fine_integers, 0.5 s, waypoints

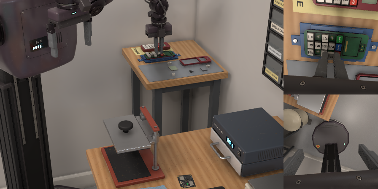R 306 -29 357, 0 0 -100, 0 -100 0, 110. L 2 669 46, 0 0 -100, 47 88 0, 11. Base. Camera 1346 -782 880, -62 62 -47, 71 70 -1
30597,-2874,35695,31416,-35,-10,11000,225,66894,4583,7624,30476,79,1103,0,0,0

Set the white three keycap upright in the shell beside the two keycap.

30588,-2874,35702,31424,-35,11,11000,274,66923,4087,7626,30484,61,803,0,2,2
